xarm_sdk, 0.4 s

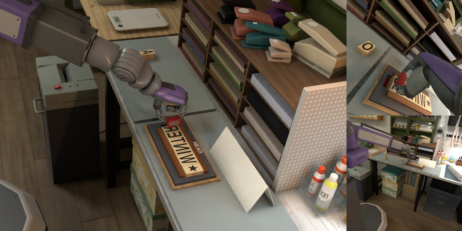R 627 -375 829, 12 -8 -99, 96 -23 13, 17, tips 15 19 122, 15 70 123, 7 33 76, -8 29 69, -17 31 61. Base. Camera 75 -1214 1613, 43 66 -61, 87 -49 8
arm.set_servo_cartesian([626.5, -374.7, 828.8, 172.4, 2.8, 76.4])
arm.set_gripper_position(159)
arm.move_thumb(15.4, 18.9, 122.1)
arm.move_index(15.2, 69.9, 123.0)
arm.move_middle(6.8, 32.8, 75.8)
arm.move_ring(-7.9, 28.9, 68.6)
arm.move_little(-16.8, 30.5, 60.6)
base.move(0.0, 0.0, 0.0)

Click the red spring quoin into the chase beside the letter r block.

arm.set_servo_cartesian([627.1, -350.4, 823.0, 171.7, 2.5, 79.9])
arm.set_gripper_position(21)
arm.move_thumb(15.1, 25.6, 121.0)
arm.move_index(16.0, 62.9, 122.1)
arm.move_middle(6.8, 32.7, 75.6)
arm.move_ring(-8.2, 29.0, 67.2)
arm.move_little(-16.1, 30.6, 61.1)
base.move(-0.2, 0.0, 0.0)
